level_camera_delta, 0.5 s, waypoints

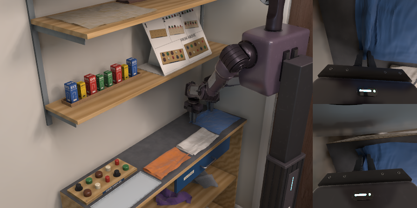R 337 1132 2150, 5 100 7, 76 1 -65, 13. L 212 1133 2005, 0 100 1, 76 1 -65, 12. Base. Camera 1966, -1 45 89, 100 1 0

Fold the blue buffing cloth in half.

R507502495499500499494 L506502494499500499494 B500500500
